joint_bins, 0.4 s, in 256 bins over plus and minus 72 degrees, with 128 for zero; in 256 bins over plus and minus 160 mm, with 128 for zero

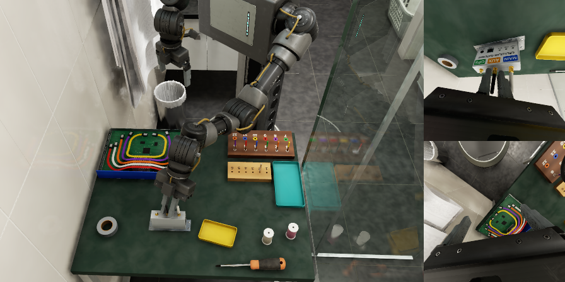R joints 142 -8 -129 101 -34 42 -158, 456 12 235, 0 0 -100, 0 100 0, 110. L joints 57 1 -4 59 27 -85 -15, 797 305 90, 51 9 -85, -18 98 0, 15. Torso joints 656. Camera 1111 763 1077, -47 -42 -77, -66 75 0

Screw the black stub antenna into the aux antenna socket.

128 128 128 128 128 128 128 255 141 126 101 101 155 130 164 35 128
